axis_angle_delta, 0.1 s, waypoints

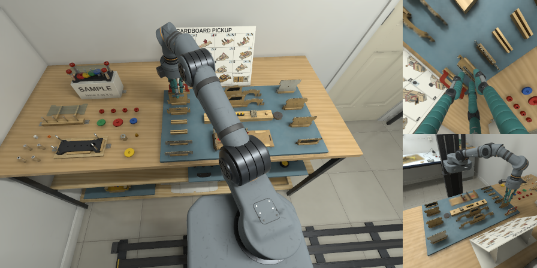R 701 242 99, 7 0 -100, -100 0 -7, 28. Base. Camera 10 165 775, 54 -3 -84, -6 -100 0

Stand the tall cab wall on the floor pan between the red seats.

position: -0.4 0.0 -0.7; rotation: -0.26 0.91 0.33 0.5
